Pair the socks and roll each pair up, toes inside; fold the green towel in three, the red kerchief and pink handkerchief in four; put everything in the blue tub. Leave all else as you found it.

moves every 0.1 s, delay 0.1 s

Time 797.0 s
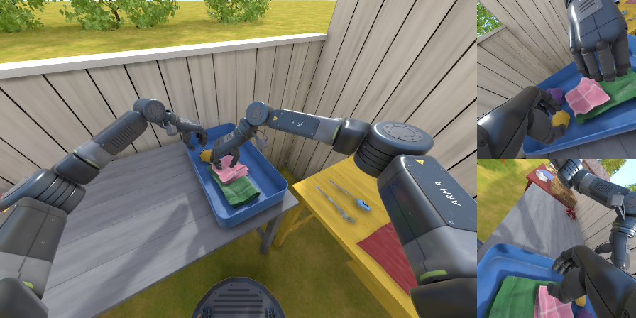C546 R490604344493600500401493486027t515526624i521568625m504567625r488568621l472570610e579552308 L458603371504600504423506436027t515474624i521432626m504432626r488432621l472430609e399572291 E500543

R522490497500517504500 L488493497503488498500
R524493497501517505500 L489496498503488498500
R527495497502516506500 L490499498504489498500
R529495497502516506500 L490499498504489498500
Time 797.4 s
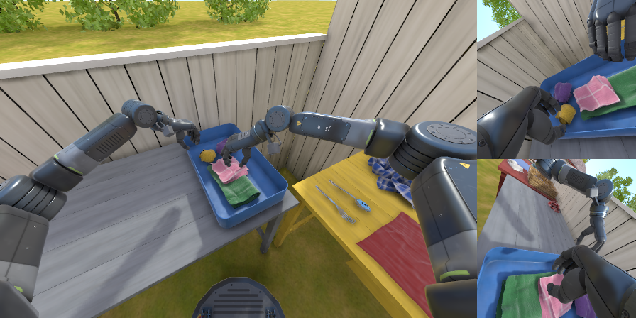C546 R499600344487599503401486510027t515526624i521568625m504567625r488568621l472570610e594549303 L453601370507599509436511424027t515474624i521432626m504432626r488432621l472430609e392571286 E500543

R530495498503515506500 L491499498504489498500
R531495499503515506500 L491499499505489497500
R532497499503515506500 L492500499505489497500
R531497500503515505500 L492499499504489498500
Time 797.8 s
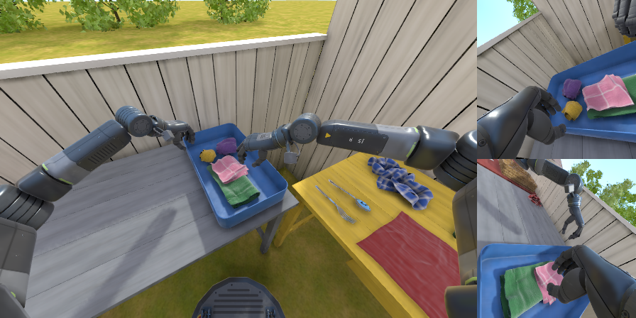C546 R512599344479597511408477531027t515526624i521568625m504567625r488568621l472570610e608547294 L448601371508598517449518416027t515474624i521432626m504432626r488432621l472430609e387572281 E500543

R525497500502511504500 L495499499503492499500
R515498499501507503500e510490489 L497499499503495499500
R511499499500505502500e500465495 L498500499502496499500e499503498
R512498501501505502500e495453495 L497500500501496500500
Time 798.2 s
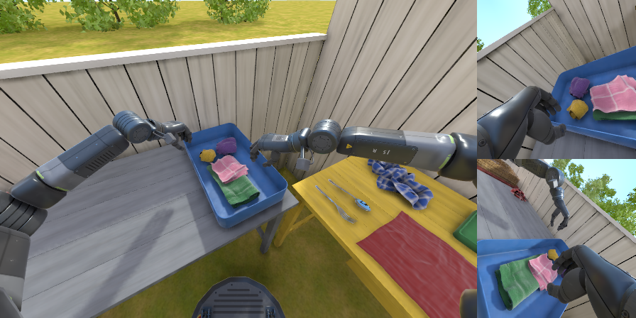C546 R520598344476596516414471543027t515526624i521568625m504567625r488568621l472570610e617544286 L446601371508597522458523412027t515474624i521432626m504432626r488432621l472430609e385573278 E500543

R515497502502506502500e494454493 L497499500502496500500
R521500500501509502500e492456492 L497500499502495499500
R528498501501511503500 L496499499503493498500
R528498501502510503500e500476487 L496500499503492498500
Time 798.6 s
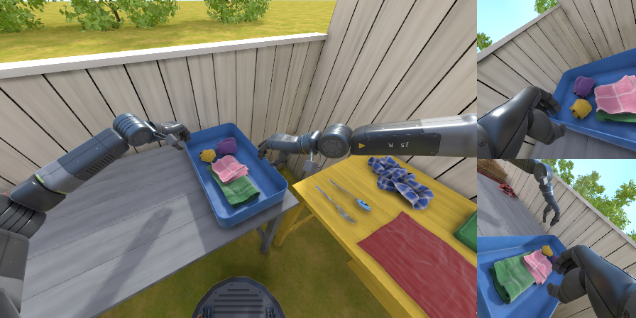C546 R528597345474594521421467552027t515526624i521568625m504567625r488568621l472570610e615525283 L445601371508597525466526410027t515474624i521432626m504432626r488432621l472430609e385574276 E500543

R523499502502509503500e508494488 L498500500503494499500
R519500502501507502500e513506489 L499499500502495500500
R520500502501508502500e516511487 L499500500502495499500
R525500502502509503500e518511483 L498500500503494499500
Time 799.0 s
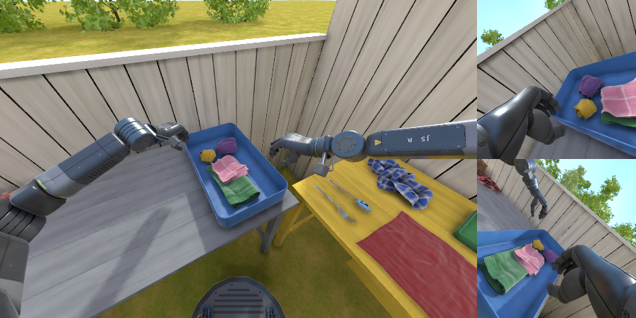C546 R537597347473593526430462560027t515526624i521568625m504567625r488568621l472570610e617521278 L444602372506596529475530408027t515474624i521432626m504432626r488432621l472430609e384576275 E500543

R528500501502510504500e519514481 L498500500503493499500
R524499501501508503500e516512483 L499500500502494499500
R517499501501506502500 L500500500502496499500
R508499501
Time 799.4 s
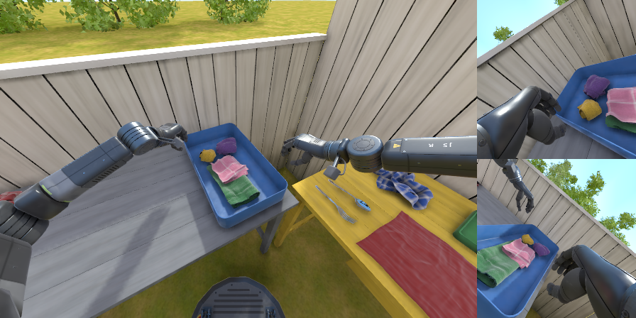C546 R547597348472591531440458568027t515526624i521568625m504567625r488568621l472570610e624526271 L443602372505594533483533407027t515474624i521432626m504432626r488432621l472430609e385578275 E500543

hold
hold
hold
hold
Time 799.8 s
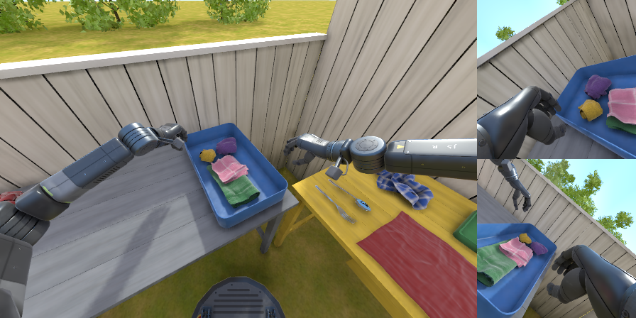C546 R549597349472590532441457569027t515526624i521568625m504567625r488568621l472570610e626527269 L443602372505594534484534407027t515474624i521432626m504432626r488432621l472430609e385578275 E500543

hold
R499499499
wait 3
B499504506
B496513519
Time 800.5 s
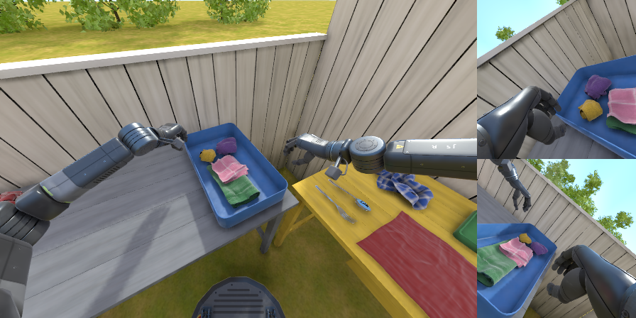C546 R548597349472590532441457569027t515526624i521568625m504567625r488568621l472570610e626527269 L443602372505594534484534407027t515474624i521432626m504432626r488432621l472430609e385578275 E500543

B491525537
B487535552
R493496497 B485542562
B484545567
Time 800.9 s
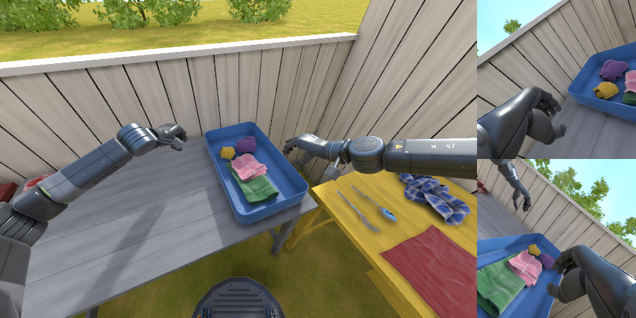C546 R547597348472590532441457569027t515526624i521568625m504567625r488568621l472570610e627527267 L442602372505594533484534407027t515474624i521432626m504432626r488432621l472430609e387578277 E500543

B484544565
L504498499500500500500 B485539559
B488533550
L503498499 B492523535
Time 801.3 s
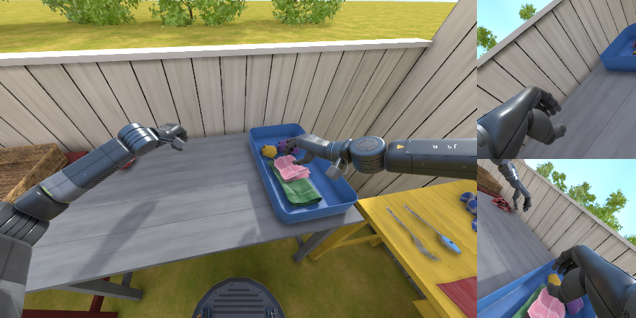C546 R549597348473591532441458569027t515526624i521568625m504567625r488568621l472570610e629527267 L444602372506594534484534407027t515474624i521432626m504432626r488432621l472430609e389578277 E500543

B496512517
B499507506
B500514504
B500527508
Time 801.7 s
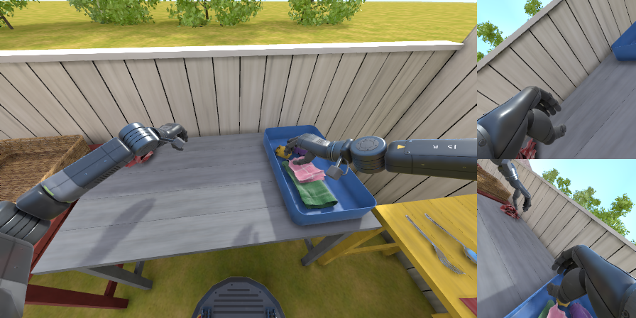C546 R549597349473591533441458569027t515526624i521568625m504567625r488568621l472570610e627527269 L444602372506594534484534407027t515474624i521432626m504432626r488432621l472430609e386578275 E500543

B500540512
B500550515
B499557517
B499560518
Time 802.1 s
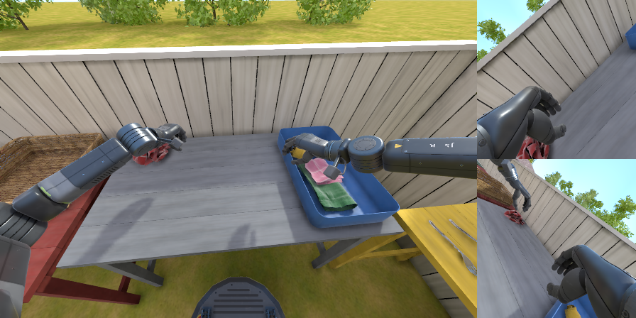C546 R547597349472591532441457568027t515526624i521568625m504567625r488568621l472570610e628526269 L442602372505594533484534407027t515474624i521432626m504432626r488432621l472430609e387578275 E500543

B499557517
B499552516
B500544513
B500534510
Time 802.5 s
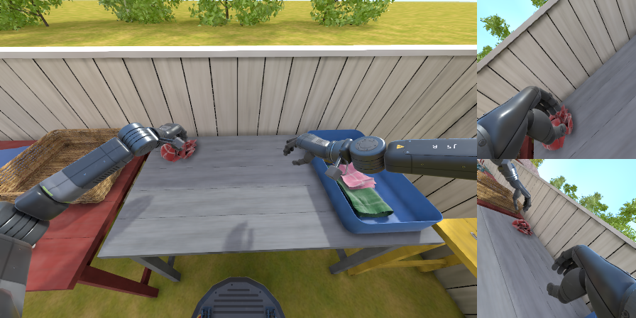C546 R549597349473591532441458569027t515526624i521568625m504567625r488568621l472570610e629527268 L443602372506594533484534407027t515474624i521432626m504432626r488432621l472430609e388578275 E500543

B500522507
hold
hold
hold
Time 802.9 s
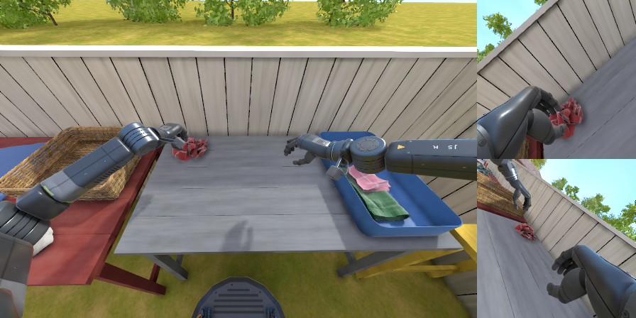C546 R549597349473591532441458569027t515526624i521568625m504567625r488568621l472570610e628527269 L444602372506594533484534407027t515474624i521432626m504432626r488432621l472430609e387578275 E500543

hold
hold
hold
hold
